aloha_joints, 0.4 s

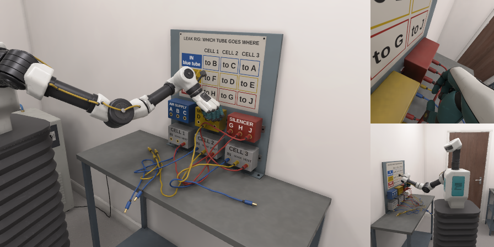R joints 43 39 61 -7 -89 86, 497 -664 232, 27 -7 -96, -26 -97 -1, 5, tips 18 32 106, 18 62 107, 6 43 74, -10 40 66, -21 39 59. Torso joints 443. Base. Camera -557 -994 636, 86 37 -36, 40 -91 1
[0.744, 0.676, 1.061, -0.118, -1.557, 1.505, 0.05, 0.018, 0.032, 0.106, 0.018, 0.062, 0.107, 0.006, 0.043, 0.074, -0.010, 0.040, 0.066, -0.021, 0.039, 0.059, 0.443, 0.000, 0.000, 0.000]

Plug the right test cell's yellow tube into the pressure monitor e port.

[0.826, 0.624, 0.806, -0.198, -1.400, 1.499, 0.01, 0.018, 0.034, 0.105, 0.018, 0.058, 0.106, 0.006, 0.043, 0.072, -0.010, 0.040, 0.065, -0.021, 0.039, 0.058, 0.443, 0.000, 0.000, 0.000]
